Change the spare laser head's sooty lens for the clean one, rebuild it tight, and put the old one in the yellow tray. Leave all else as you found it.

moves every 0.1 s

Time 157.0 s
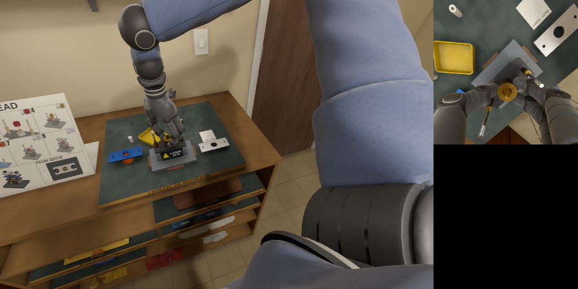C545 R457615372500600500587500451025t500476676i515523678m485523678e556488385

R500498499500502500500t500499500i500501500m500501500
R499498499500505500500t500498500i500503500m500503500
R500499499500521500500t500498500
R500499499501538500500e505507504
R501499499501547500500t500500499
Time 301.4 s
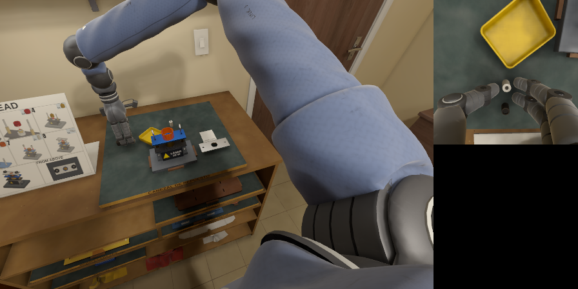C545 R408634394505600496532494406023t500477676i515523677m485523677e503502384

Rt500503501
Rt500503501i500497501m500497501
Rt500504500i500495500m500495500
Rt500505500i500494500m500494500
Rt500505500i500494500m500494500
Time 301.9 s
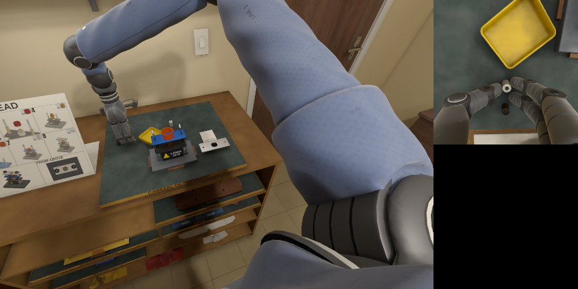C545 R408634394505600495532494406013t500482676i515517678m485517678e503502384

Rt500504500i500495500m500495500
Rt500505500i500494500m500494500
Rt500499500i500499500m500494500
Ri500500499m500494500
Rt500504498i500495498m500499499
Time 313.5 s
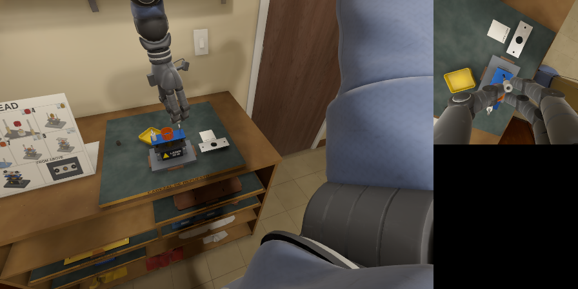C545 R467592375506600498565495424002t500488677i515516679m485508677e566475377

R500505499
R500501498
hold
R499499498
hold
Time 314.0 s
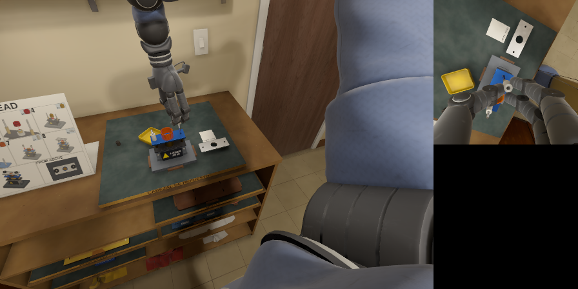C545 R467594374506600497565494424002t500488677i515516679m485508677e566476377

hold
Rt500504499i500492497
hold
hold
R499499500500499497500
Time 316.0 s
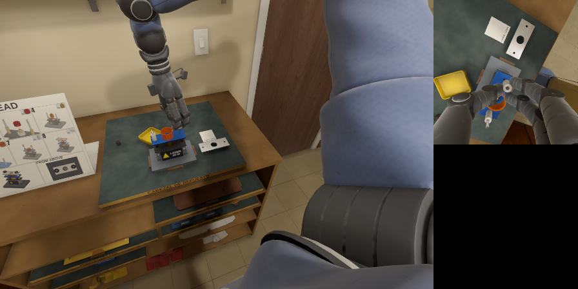C545 R466600375510599496565490425003t500487677i515516679m485509677e560479380

R501517499500500502500e505511506
R501512498500500502500e505509505
R500507498
hold
hold
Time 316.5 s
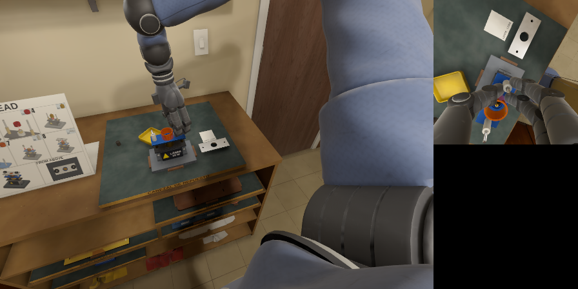C545 R466607375508600496565492425003t500487677i515516679m485509677e561482381

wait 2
Rt500502499i500497499
Rt500499500i500499500
R500498499t500498500i500502500m500502500
R500496499t500497500i500503500m500503500
R500487498t500496500i500504500m500505500
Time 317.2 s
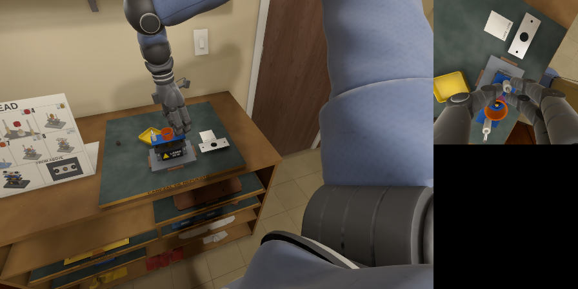C545 R467607375508600496565492425006t500485677i515517679m485510677e562482381

R502478499500502500500t500492500i500507500m500509501
R516485503501507501500t500485500i500514500m500517501
R532500507502512503500t500479499i500520499m500523501e543512498
R542516510502514503500t500481499i500517499m500522500e551522500
R543525511502513502500e549528502
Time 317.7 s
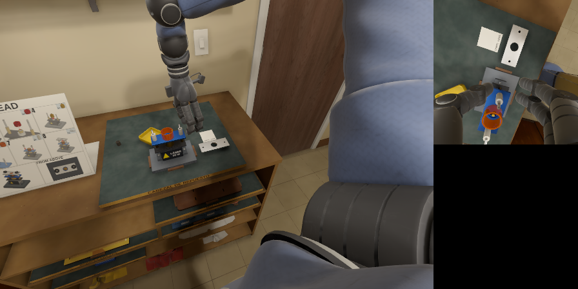C545 R478604378504600497553496416050t500463677i515537678m485534678e578485380

R541532511502512502500t500495500i500504500m500507500e545532502
R538534510502511501500e542532501
R532535507502511501500e535532501
R525534505502511501500e528528501
R514526502502507501500
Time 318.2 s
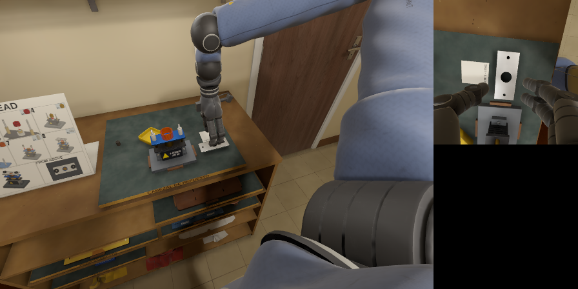C545 R497623384500600499534499406060t500458677i515541678m485540678e598501380

R505516500
R500507499
hold
hold
hold
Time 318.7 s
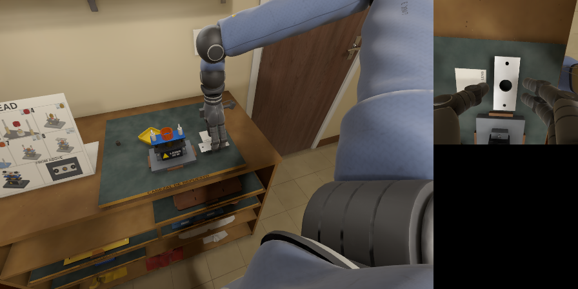C545 R498628384500600500532501405060t500458677i515541678m485540678e599503381

R499501499
R498504499
R498509499
R499512499e501515505
R500511498e504518505
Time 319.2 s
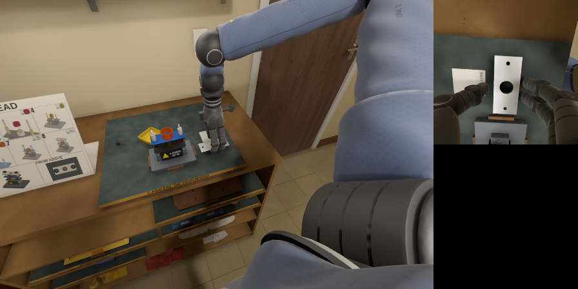C545 R498632384500600500532500405060t500458677i515541678m485540678e598506382

R500507498e505517504
R500502498500500500500e504510502
Re503506501
hold
R500499499
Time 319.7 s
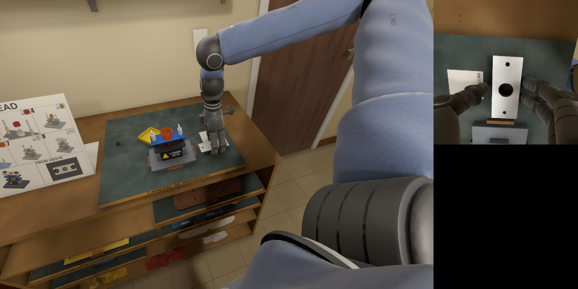C545 R498634384500600500532500405060t500458677i515541678m485540678e598511383

hold
hold
Rt500505500i500495500m500495500
hold
Rt500505500i500495500m500495500
Rt500505500i500495500m500495500
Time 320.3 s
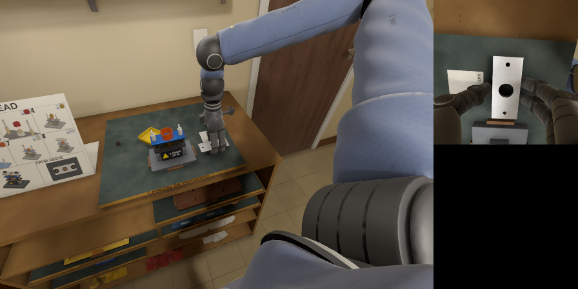C545 R498634384500600500532500405050t500463677i515536678m485536678e598511383

Rt500505500i500495500m500495500
Rt500505500i500495500m500495500
Rt500503499i500498499m500498499
Rt500507498i500495499m500495499
Rt500512497i500492498m500492498
Rt500512497i500491498m500491498
R500492498t500513497i500490498m500490498
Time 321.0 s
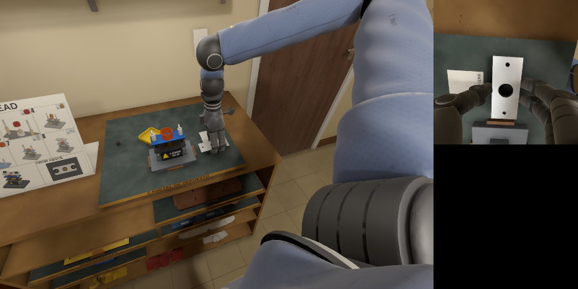C545 R498634384500600500532500405045t500466677i515534678m485534678e598511383

R500481498
R498467498
R496455498e505482491
R492449496e500477491
R486447494e494473492
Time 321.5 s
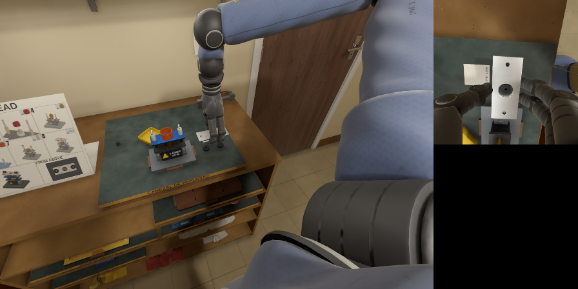C545 R496616383499600500532501405045t500466677i515533678m485533678e600503379

R477449492e484472495
R470454490e475469496
R462460487e465459493
R455468485e458460493
R451477484e455473499
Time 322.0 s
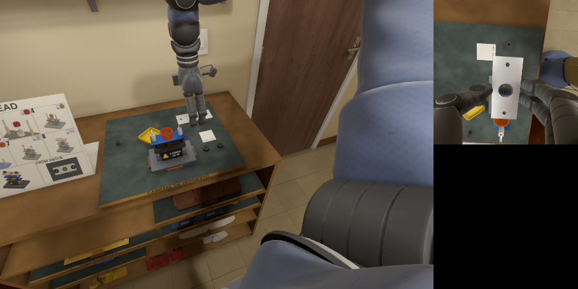C545 R481595379500600501532501405045t500466677i515533678m485533678e584482376

R449487484e453484504
R454498485e456492506
R463509487e463501507
R477513491e478506507
R490512496
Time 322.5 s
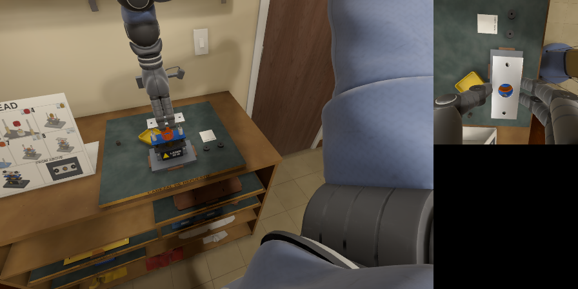C545 R458594372501600500532500405045t500466677i515533678m485533678e561477378

R499508499
R501505498
R500503498
hold
R499500499
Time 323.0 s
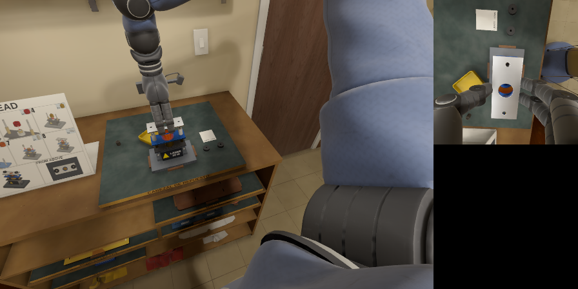C545 R457598372500600500532500405045t500466677i515533678m485533678e561479379

hold
hold
hold
R500499498
R500499498500499500500
R500501498
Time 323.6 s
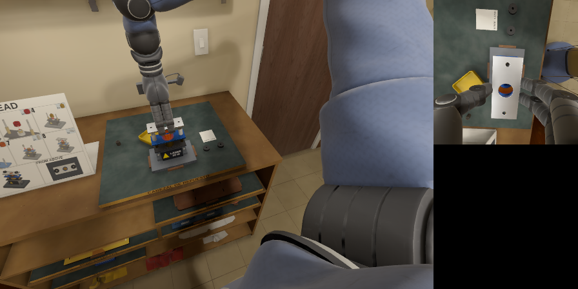C545 R457598372500600500533500406045t500466677i515533678m485533678e561479380

R500502498
R500502498
R500501499
R500501499
R500502498
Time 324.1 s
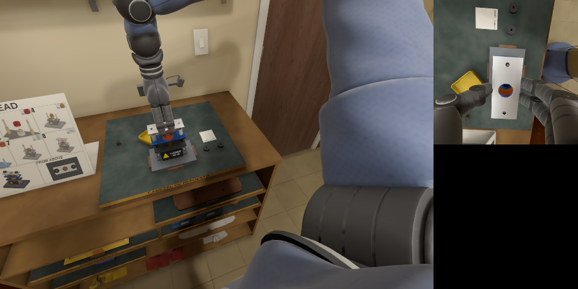C545 R457600372500600500533500406045t500466677i515533678m485533678e560480380

hold
hold
hold
R500504499
R500509499
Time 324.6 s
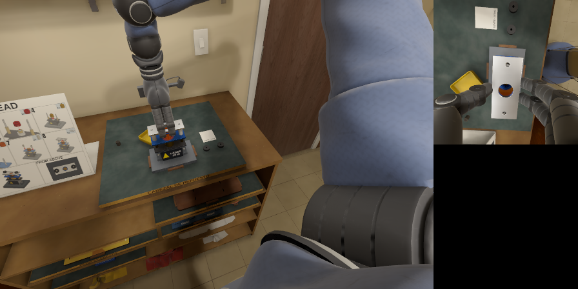C545 R457601372500600500533500406045t500466677i515533678m485533678e560481381

R500509498
R500505498
R500501498
hold
hold
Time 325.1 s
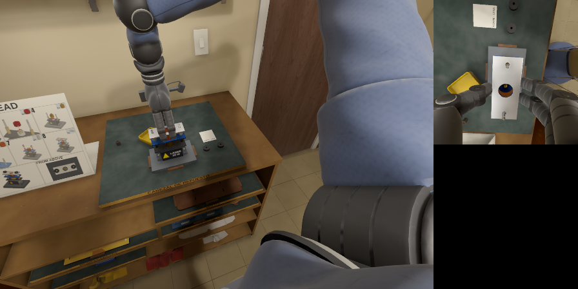C545 R457604372500600500533500406045t500466677i515533678m485533678e560483382

R500500499t500511497
Rt500502501i500499501m500499501
Rt500481506i500520505m500520505
Rt500456504i500538505m500538505
Rt500450499i500545500m500545500
Rt500464495i500534496m500534496
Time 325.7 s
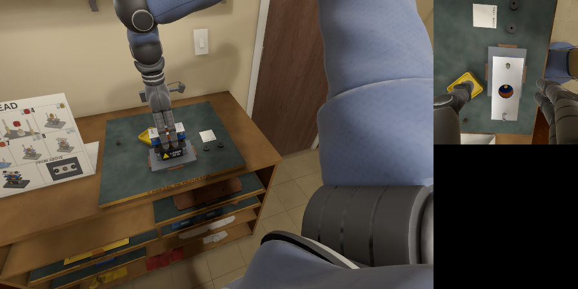C545 R457604372500600500533500406130t500421680i515574683m485574683e560483382

Rt500483496i500521495m500521495
Rt500492497i500512496m500512496
Rt500496499m500507498
R499497499t500502499i500498499m500498499
R499489498t500511500i500489500m500489500e502494497
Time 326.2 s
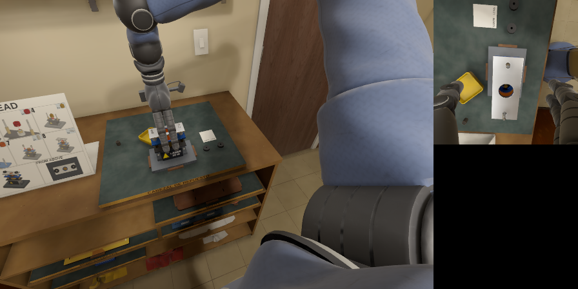C545 R457604372500600500533500406152t500412677i515587678m485587679e560483382

R501480498i500488500m500489500e505490494
R505477499t500510499i500489499m500490499e510492494
R510480502499500499500t500507499i500490499m500490499e515496495
R519488505t500506500i500489500m500489500e522501497
R526496507499501499500t500506500i500488500m500488500e528506499
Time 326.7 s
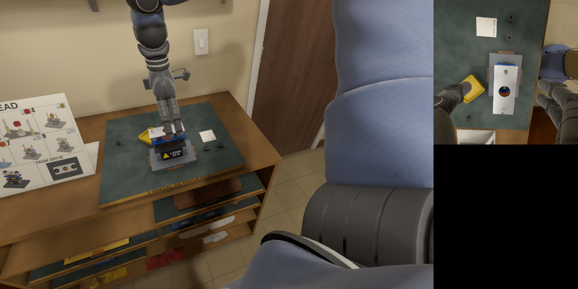C545 R464595374500600499533499406119t500426677i515568678m485568678e566479379

R528504507499501500500t500507500i500487500m500488500e529510500
R528509507499500500500t500508500i500488500m500488500
R526513507499500499500t500508500i500488500m500488500
R525516506t500508500i500488499m500488500
R523519505t500509500i500488494m500488496
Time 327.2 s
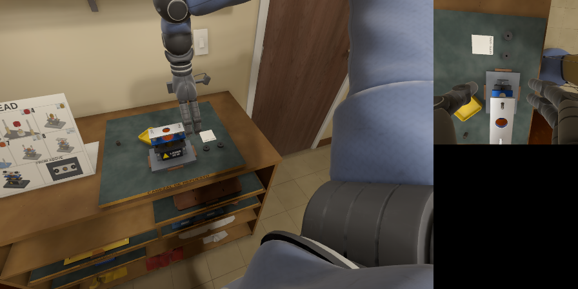C545 R478602378500600497532497405089t500438677i515549677m485550678e580485379

R522521505t500509500i500488488m500488490e520517503
R520523505499500500500t500510500i500487484m500487483e517516502
R517524504t500509499i500489488m500489486e514517503
R515525503t500511493i500489494m500489492
R512527503500500499500t500512488i500497498m500491498
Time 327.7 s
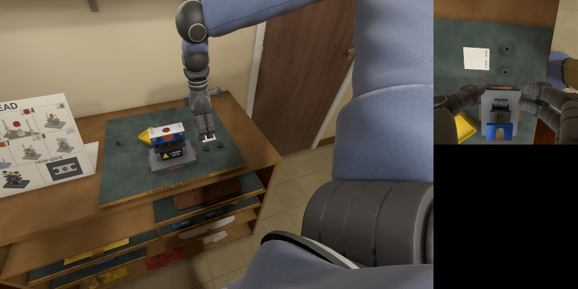C545 R488616381501600496532496406053t500454673i515530660m485531660e589494380

R510528502t500512484i500495499m500494499
R507528501t500512488i500497500m500497500
R504526500500500500500t500509493e502515506
R502523499t500507498
R501518498t500495504i500499500m500499500
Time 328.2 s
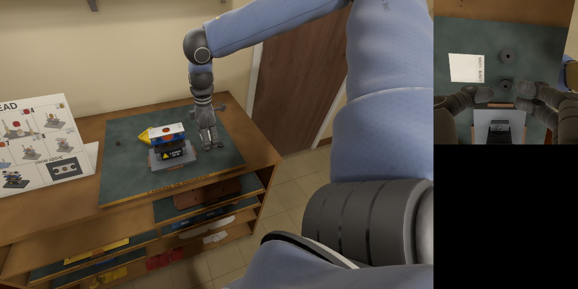C545 R491631381502600495532495405034t500470658i515526660m485526660e589502384

R500513498t500496503i500497499m500497499e503517506
R499506499t500504499i500500499m500500499
R500501499i500501500m500501500
hold
hold
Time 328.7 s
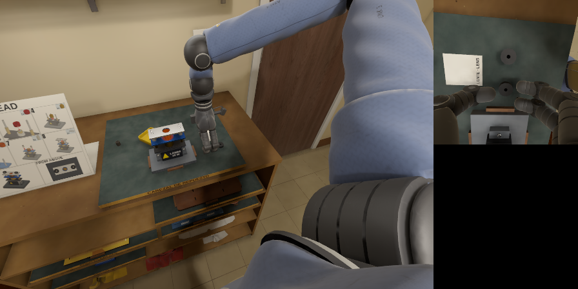C545 R491634381501600495532495405031t500472659i515526660m485526660e589506385

hold
hold
R499501499
R499504498
R499507498
R499509498
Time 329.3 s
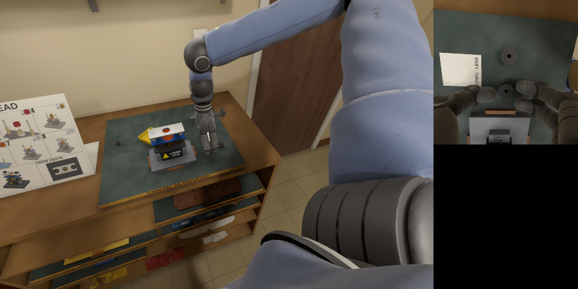C545 R490636381501600495532495405031t500473659i515526660m485526660e588507386

R499508498
R500506499
R500502499
hold
hold
Rt500504500i500495500m500495500
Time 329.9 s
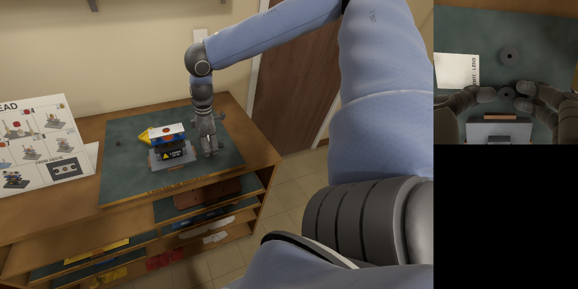C545 R490639381501600495532495405031t500473659i515526660m485526660e587509387

hold
Ri500495500m500495500
Rt500503500i500495500m500495500
Rt500503500i500495500m500495500
Rt500503500i500495500m500495500
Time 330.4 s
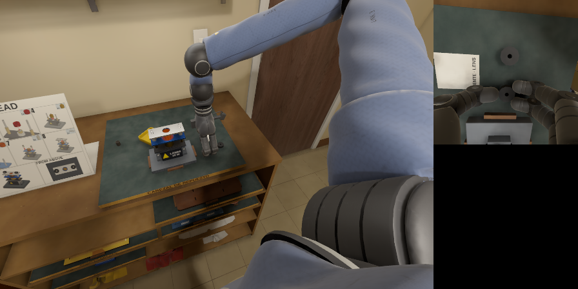C545 R490639381501600495532495405019t500478659i515519660m485519660e587509387

Rt500499500i500495500m500499500
Rt500500499i500499500
Rt500503498i500499499m500498499
Rt500506497i500498498m500496498
R500496499t500505498
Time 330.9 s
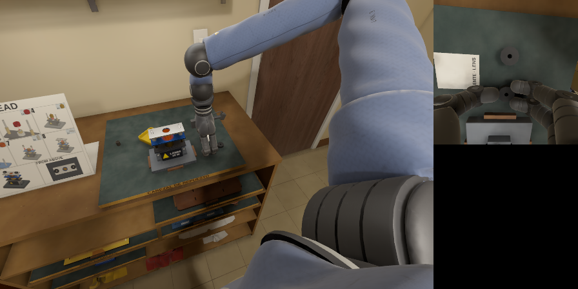C545 R490639381501600495532495405016t500478658i515517660m485518660e587509387

R500490499i500496498m500495498
R499480498t500504499
R499471498e508488493
R499462498500494500500e507482491
R497454497500482500500e503478490
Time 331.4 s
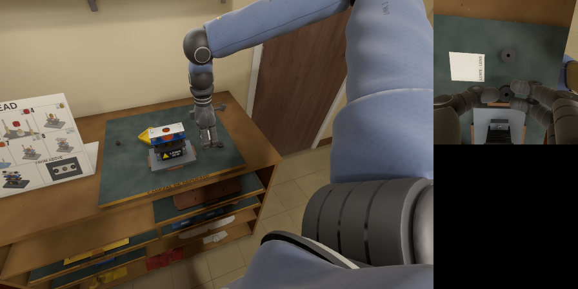C545 R490627381501600495536495407016t500479658i515517660m485517660e590503384

R491449496500470500500e495472490
R485449494500461499500t500505498i500495498m500495498e487468490
R479455492500456499500t500506498m500494498e479468492
R476462491500454499500m500494497e475471493
R473468491500453499500i500494498m500493497e473474494
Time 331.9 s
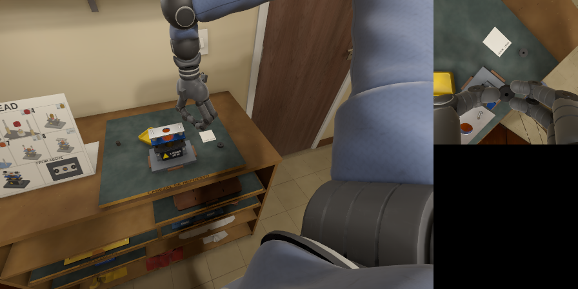C545 R482603379504600498588496454015t500479658i515517660m485517660e582486379

R471474490500453500500e472477494
R470480489500453500500e472479495
R470485488500453500500e472482495
R470489489500453500500e473486496
R470491489499452500500e474488496
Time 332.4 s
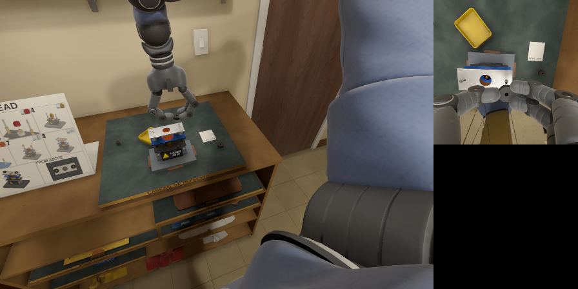C545 R466593374505600503591495540015t500479658i515516660m485517661e565473375

R470494489499453500500e476490497
R472497490500453501500e477492497
R473500490500452501500e479494498
R475502491500453501500e481497499
R479506492500453501500e485499500
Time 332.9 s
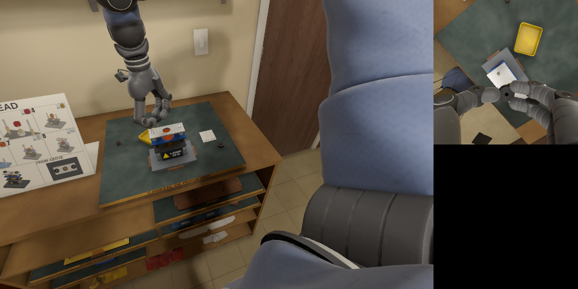C545 R451592369501600505526495597015t500479658i515516660m485517661e551468373

R484509494500453501500e490502502
R490511495500463500500e493504503
R496510497500482500500
R499508498
R500505499500500501500
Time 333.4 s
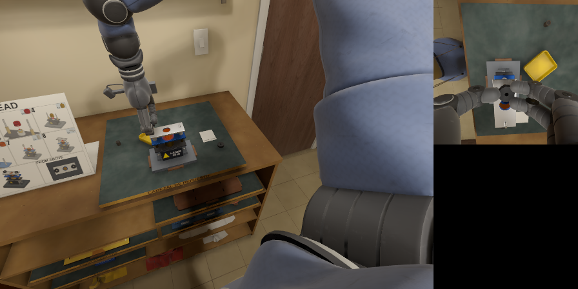C545 R446598368499600505475495597015t500479658i515516660m485517661e547468374

R500503499
hold
R500500498
hold
hold
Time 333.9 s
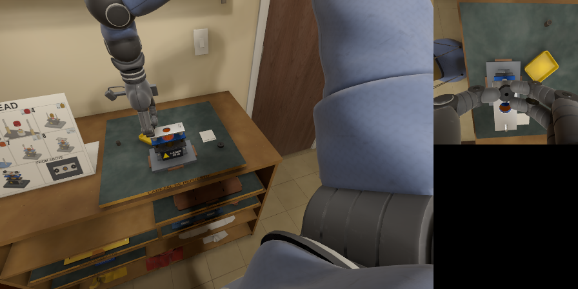C545 R446599368498600505475495597015t500479658i515516660m485517661e547469374

hold
R500499498505500500500
R500499498509500500500
R500500497i500494496m500493496
R500501497502500500500
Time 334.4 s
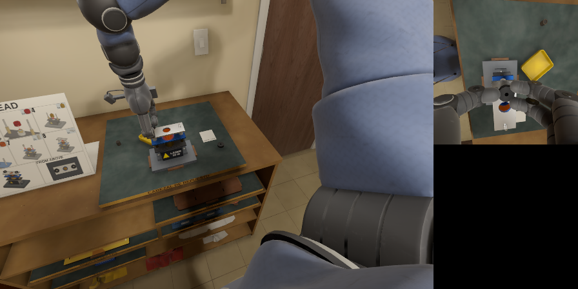C545 R446600368498599513475487596015t500479658i515516660m485517660e545467373

R501502499
R500502499
R500502498
R500502498t500504499i500495497
Ri500494497
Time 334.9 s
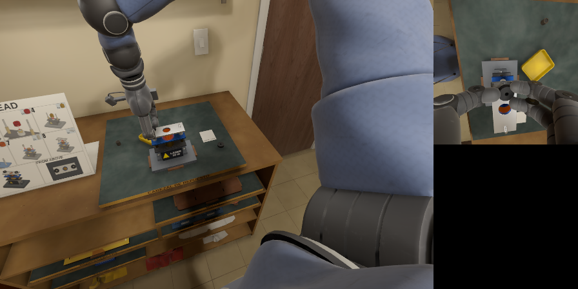C545 R446601368498599513475487596014t500480658i515517660m485517660e544468373

Rt500505499
R500499498
hold
R500499498501500500500
R500500498506500498500
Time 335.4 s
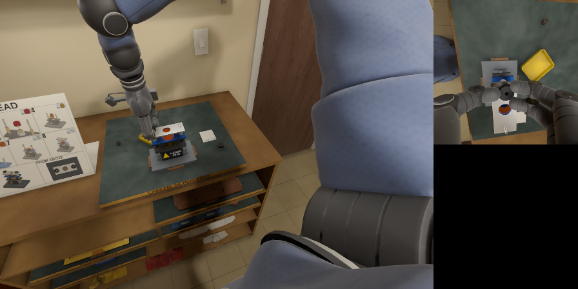C545 R446601368498599514475486596014t500479659i515517660m485516660e544468373

R500501497510500496500
R499501497508500496500
R499502498503504498500
R500502499501521500500e484501499
R500501499500539500500
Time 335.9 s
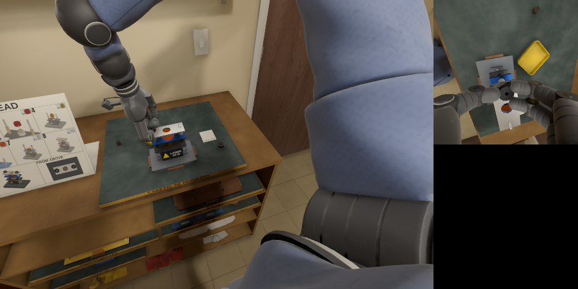C545 R446602368505597523487478597015t500480659i515517659m485516660e533464370

R499501498499548499500
R499501498499551500500e481512506
R499501498500552500500
R499501498500553500500
R499501498500553500500
